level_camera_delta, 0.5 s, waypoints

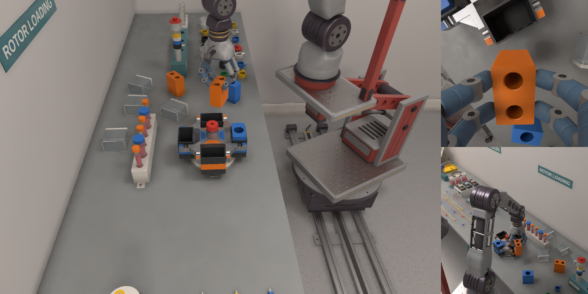R -5 598 963, 0 100 0, -92 0 39, 35, tips 18 -26 146, 18 25 146, -18 25 146, -18 -26 146. Base. Camera 785, 0 68 73, 100 0 0

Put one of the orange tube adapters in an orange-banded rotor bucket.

R482474449500591500485t500515495i500478493m500477492r500523492 B500500500
